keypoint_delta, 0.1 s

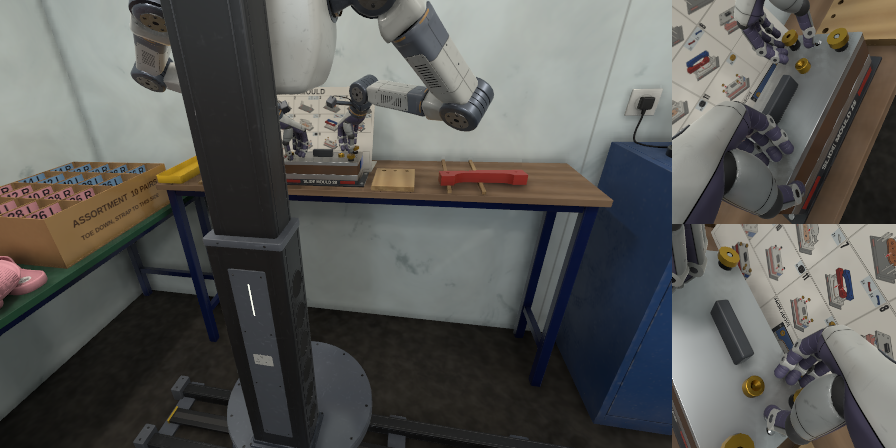R 24 307 1171, 0 100 0, -39 0 92, 30, tips 15 25 124, 21 69 125, 4 70 126, -13 74 122, -27 72 109. L -145 306 1117, 0 100 0, -73 0 -69, 30, tips 15 -25 124, 21 -69 125, 4 -69 126, -13 -70 122, -27 -72 109. Base. Camera 1234, -2 45 89, 100 5 0

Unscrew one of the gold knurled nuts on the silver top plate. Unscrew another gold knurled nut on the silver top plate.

R506499522498500504502500496t500500500i500499500m500498500r501495499l500500500 L476499516t500500500i500500500m500500500r500501500l500500500 B500500500
